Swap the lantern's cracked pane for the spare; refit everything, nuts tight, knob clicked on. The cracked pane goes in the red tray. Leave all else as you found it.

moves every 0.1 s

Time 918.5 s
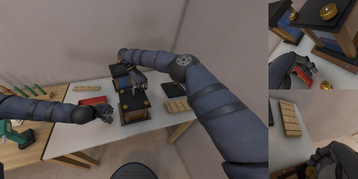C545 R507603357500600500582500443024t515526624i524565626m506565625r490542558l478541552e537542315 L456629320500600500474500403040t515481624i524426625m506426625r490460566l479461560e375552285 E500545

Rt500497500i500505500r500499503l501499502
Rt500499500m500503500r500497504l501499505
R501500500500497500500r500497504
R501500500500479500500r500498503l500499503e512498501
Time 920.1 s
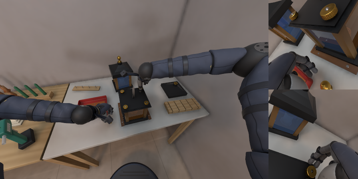C545 R507603357500600500493500600031t515524624i524570626m506570625r490540566l478539560e583532309 L456629320500600500474500403040t515481624i524426625m506426625r490460566l479461560e375552285 E500545

R501500500500453501500e531508488
R501500501500457501500
R500499502500462501500
R500500501500465501500
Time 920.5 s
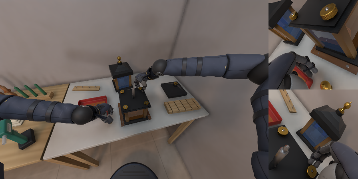C545 R507604357500600500435500576031t515524624i524570626m506570625r490540566l478539560e593536305 L456629320500600500474500403040t515481624i524426625m506426625r490460566l479461560e375552285 E500545

R500500501500465501500e506516500
R501501501500465500500
R500500501500465500500
R500500500500461500500e489526510
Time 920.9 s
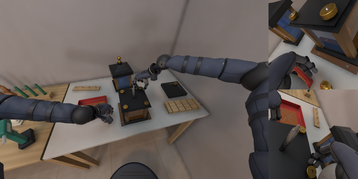C545 R507603357500600500406500534031t515524624i524570626m506570625r490540566l478539560e594545306 L456629320500600500474500403040t515481624i524426625m506426625r490460566l479461560e375552285 E500545

R500500500500456500500
R500500500500451500500
R500501500500448500500e458513518
R499501500501447500500
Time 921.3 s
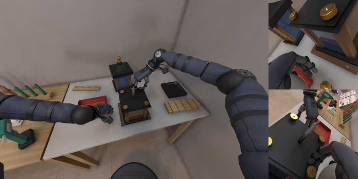C545 R507603357500600499406500466031t515524624i524570626m506570625r490540566l478539560e582553312 L456629320499600500474500403040t515481624i524426625m506426625r490460566l479461560e375552285 E500545

R499500500501447500500
R499500500500447499500
R500500500500447499500e433495508
R500500500501453499500t500504500i500494500m500495500
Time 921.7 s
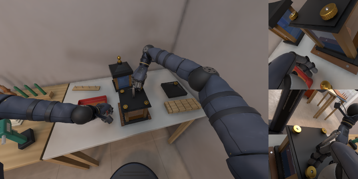C545 R507603357498600499457499410031t515524624i524570626m506570625r490540566l478539560e557554317 L456629320500600500474500403040t515481624i524426625m506426625r490460566l479461560e375552285 E500545

R500499500501463499500e456492499
R501500500501470498500t500504500i500494500m500495500e463484497
R501499500501473498500t499500500i500499500m500499500e467478495
R501499500501479499500t501512497i499494498m500495498r500500499l501500499e476483496
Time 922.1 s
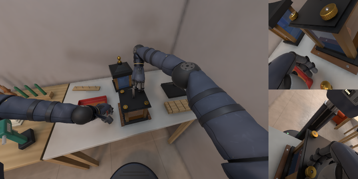C545 R507604357499600499503499400022t515527624i524564626m506565625r490540566l478539560e541549316 L456629320500600500474500403040t515481624i524426625m506426625r490460566l479461560e375552285 E500545

Rt502525491i498488496m500489495r500500497l501500497
Rt504535484i497483493m499484492
Rt503532486m499487494r500500497l501500497
Ri497483494m499486494r500500497l501500497
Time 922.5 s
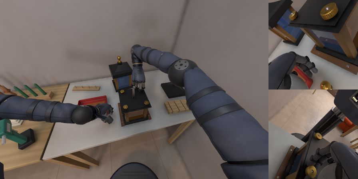C545 R507604357499600500512500401017t516531623i523562625m505562624r490540563l479539557e538547315 L456629320500600500474500403040t515481624i524426625m506426625r490460566l479461560e375552285 E500545

R500499499500511499500t502529488i498484494
R500499499500532499500t502525491i498486496m500489496r500500497l500500498e531504504
R500499500500547500500t501520493i499489497m500492497r500500497l500500498
R501499500500552501500t500515496i499492498m501495499l500500498
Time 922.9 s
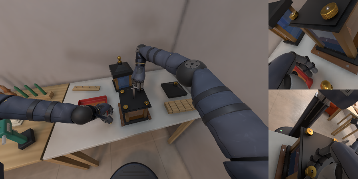C545 R507604357501600500473500404017t515530624i524562625m505562624r491540559l479539554e550548317 L457629320500600500474500403040t515481624i524426625m506426625r490460566l479461560e375552285 E500545

R501500499501553501500t500510497i499494498m501496498r500501498l500501498
R500499500501554501500t501507499i499496499m501497499
R500499500500554501500t502505499i499498499m500498499
R500499500500553501500t503506499r499502499l500501499
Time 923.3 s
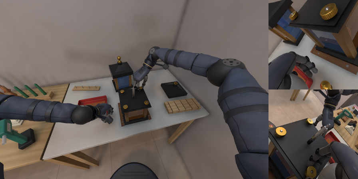C545 R507603357501600500413501451019t514529624i524562625m507563625r491541557l479540552e576545314 L456629320500600500474500403040t515481624i524426625m506426625r490460566l479461560e375552285 E500545

R501500500500553501500e543479481
R500500500500552501500t503508498i499496499m500496499l500501500
R500499500500549500500t502512497i499493498m500494498e516459482
R500499500501544500500t502514496
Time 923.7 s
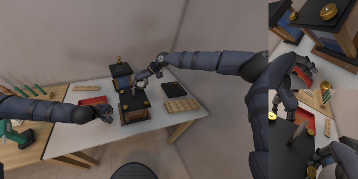C545 R507603357500600499403500523019t515529624i524563625m507563625r490542557l478541552e589533306 L456629320500600500474500403040t515481624i524426625m506426625r490460566l479461560e375552285 E500545

R499500500501540500500t503513496r500501499l500500499e476438485
R500500500501533500500t503512497m499495498
R500499500500524500500i499495499
R501499500500519500500t503511497e466467490
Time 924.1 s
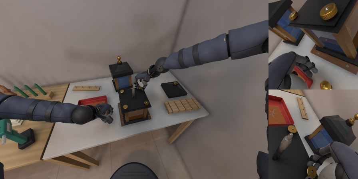C545 R507603357499600499425500566018t514529624i524562625m506563625r490543556l478541551e577511301 L457629320500600500474500403040t515481624i524426625m506426625r490460566l479461560e375552285 E500545

R501500500500517499500e476479493
R501500500500517499500t503509498i499496499m500496499e484488496
R501500500500517499500t503507498m500497499e488492497
R501500499500521499500e492496500
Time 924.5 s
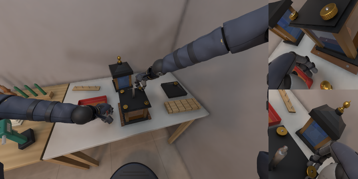C545 R507603357500600500443500582019t515529624i524563626m506563625r490543556l478541551e569504298 L456629320500600500474500403040t515481624i524426625m506426625r490460566l479461560e375552285 E500545

R500500500500529500500t502506499e501506505
R500500500500534500500t502507498e506515510
R500500500500539500500t502509498i499494498m500495498e504523515
R500500500500547500500e497531520
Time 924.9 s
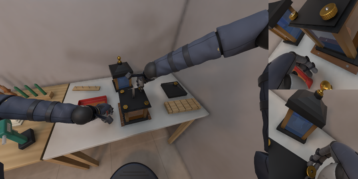C545 R507604357500600500479500598019t516529624i524563626m506563625r490543556l478541551e570510302 L456629320500600500474500403040t515481624i524426625m506426625r490460566l479461560e375552285 E500545

R500500500500552500500e490539524
R500500500500553500500t502510497e481539523
R500500500499553500500
R500500500499553499500
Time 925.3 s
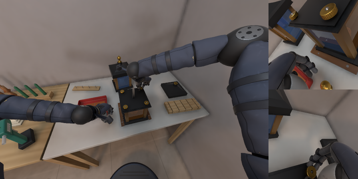C545 R507603358499600500559500581019t515529624i524562625m506562624r490543556l478541551e562524311 L456629320500600500474500403040t515481624i524426625m506426625r490460566l479461560e375552285 E500545

R500499499499554499500t502513497i498494498
R500499500499554500500t502515496i498493498m500495498
R500500500499553500500t502515496
R500499500500552500500e476536508
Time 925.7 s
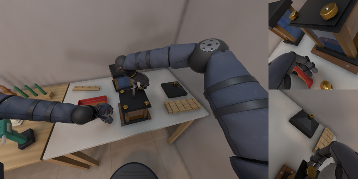C545 R507603357499600500599501515018t515529624i523562625m506563625r490543556l478541551e548532314 L457629320500600500474500403040t515481624i524426625m506426625r490460566l479461560e375552285 E500545

R500499499500553500500t503513496i499493498m500495498
R501500499499553500500t503511497i499493498m500495498e475520501
R500500500499541500500t501506499i500497499m500498499e476504497
R500499500500520500500t499501500i500501500m500501500
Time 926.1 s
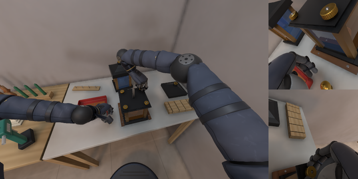C545 R507604357500600499585500447019t515529624i524562625m506563625r490543556l478541551e538542315 L457629320500600500474500403040t515481624i524426625m506426625r490460566l479461560e375552285 E500545

Rt500499500i500502500m500502500
Rt500498500i499503500m500503500
Rt500497500i499504500m500504500
Rt500496500i500505500m500504500r500499502l500499501
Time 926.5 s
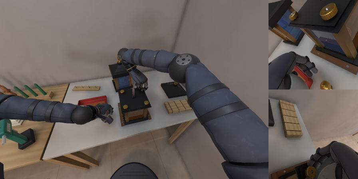C545 R507603357500600500582500443025t515527624i523566625m506566625r490543556l478541551e537542315 L456629320500600500474500403040t515481624i524426625m506426625r490460566l479461560e375552285 E500545

Rr500500504l501498505
Rt500498500m500502500r500499504l500499504
R501501499500489500500r500497504l500499503e506500502
R501501499500468500500r500498504l501499504e520501503
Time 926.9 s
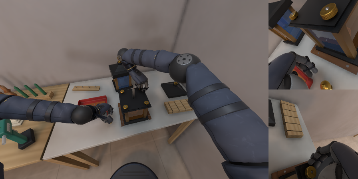C545 R507603357500600500583500444031t515524624i524569625m506569625r490542560l478540555e538542315 L457629320500600500474500403040t515481624i524426625m506426625r490460566l479461560e375552285 E500545

R500500500500453500500r500499505e527498503
R500499500501448500500l501500504e527485500
R500499500501447500500l500500502
R500500499500447500500r500500501
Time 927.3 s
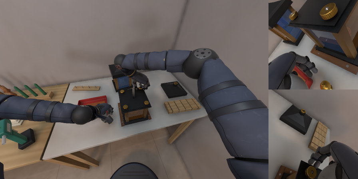C545 R507604357500600500600500509031t515523624i524570625m506570625r490540565l479539559e550537315 L456629320500600500474500403040t515481624i524426625m506426625r490460566l479461560e375552285 E500545

R500500499500448500500
R501500500500448500500
R501500500500448500500
R500500499500448500500e545494490
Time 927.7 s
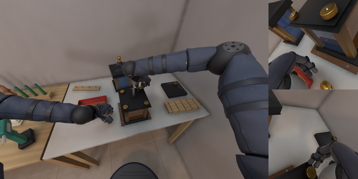C545 R507604358500600500557500582031t515523624i524570625m506570625r490540566l479539560e567532313 L456629320500600500474500403040t515481624i524426625m506426625r490460566l479461560e375552285 E500545

R500500499500447500500
R500499500500447501500e546502486
R501500500500449501500
R501500500500452501500
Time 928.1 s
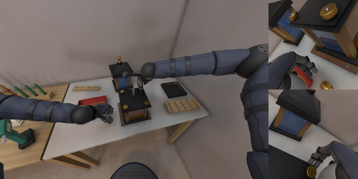C545 R507603357500600500493500600031t515523624i524570625m506570625r490540566l479539560e585533308 L456629320500600500474500403040t515481624i524426625m506426625r490460566l479461560e375552285 E500545

R500501500500455501500e526507489
R500500501500460501500
R500499502500464501500
R501499502500466501500
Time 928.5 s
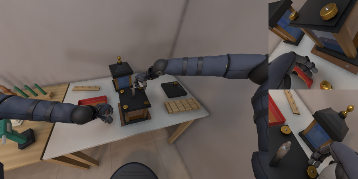C545 R507603357500600500430500571031t515523624i524570625m506570625r490540566l479539560e594536304 L456629320500600500474500403040t515481624i524426625m506426625r490460566l479461560e375552285 E500545

R501500501500466500500e504518502
R501501501500466500500
R500500500500464500500
R500501500500459500500e486527511
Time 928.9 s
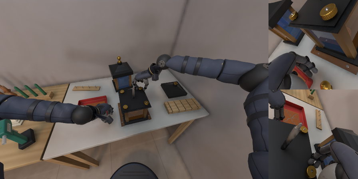C545 R507604357500600500404500529031t515523624i524570625m506570625r490540566l479539560e594546306 L456629320500600500474500403040t515481624i524426625m506426625r490460566l479461560e375552285 E500545

R500500501500454500500
R499500500500450500500
R499500500500448500500e455511517
R499500500500447500500
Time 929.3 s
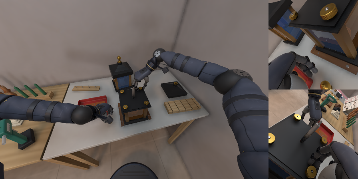C545 R507604357500600500405500468031t515523624i524570625m506570625r490540566l479539560e580554313 L456629320500600500474500403040t515481624i524426625m506426625r490460566l479461560e375552285 E500545

R499500500501447500500
R500501500501447499500e437498511
R500500500501448498500t500503500i500496500m500498501
R500499500501456498500t500505500i500495500m500496501
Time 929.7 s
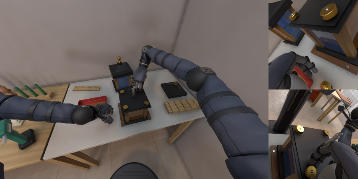C545 R507604357498600500454499411031t515523624i524570625m506570625r490540566l479539560e555555317 L456630320500600500474500403040t515481624i524426625m506426625r490460566l479461560e375552285 E500545

R500500499500466498500i500495500m500496500e458489498 Le500500499
R501500500501471498500t500504500i500497500m500495500e465480497
R501499501501474499500t501511497i499495498m500495498r500500499l500501499e469478494
R501499500501484499500t503526491i498488496m500489495r500500497l501501498
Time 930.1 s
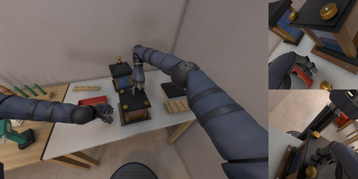C545 R507604357499600500507500400021t515528624i523564625m506564625r490540566l479539559e540548316 L456629320500600500474500403040t515481624i524426625m506426625r490460566l479461560e375552285 E500545

R500499500t503529489i498487495m500488494l501500497
R500499500500499500500t502528488i498486495r500500497l501500497
Rr500500497
Rt501525490i498487495r500500497l500500498
